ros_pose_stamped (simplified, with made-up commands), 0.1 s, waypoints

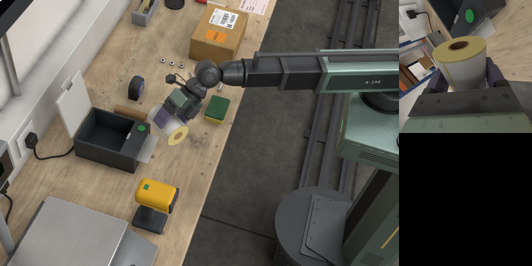R 640 345 1061, 39 59 -71, -40 -58 -71, 71. Camera 374 1249 2213, 12 -61 -78, -95 -30 10
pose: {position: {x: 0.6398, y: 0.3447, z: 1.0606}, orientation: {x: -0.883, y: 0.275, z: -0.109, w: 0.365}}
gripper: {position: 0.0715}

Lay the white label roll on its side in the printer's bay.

pose: {position: {x: 0.7104, y: 0.3561, z: 1.0607}, orientation: {x: -0.790, y: 0.480, z: -0.198, w: 0.327}}
gripper: {position: 0.0636}
